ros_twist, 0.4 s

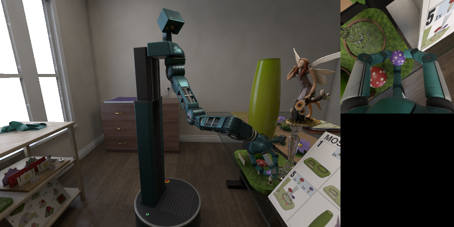R 592 -353 69, 46 -16 -87, -70 -68 -24, 25, tips 0 -24 152, 22 13 152, -12 7 152. Base. Camera 415 -1021 458, -34 91 -24, 94 34 -2

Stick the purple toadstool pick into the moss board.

twist: {linear: {x: -0.001, y: -0.001, z: -0.025}, angular: {x: 0.00, y: 0.00, z: 0.00}}
gripper: {position: 0.010}
thumb: {thumb_x: 0.000, thumb_y: 0.000, thumb_z: 0.000}
index: {index_x: 0.000, index_y: 0.000, index_z: 0.000}
middle: {middle_x: 0.000, middle_y: 0.000, middle_z: 0.000}
cmd_vel: {linear: {x: 0.000, y: 0.000}, angular: {z: 0.000}}
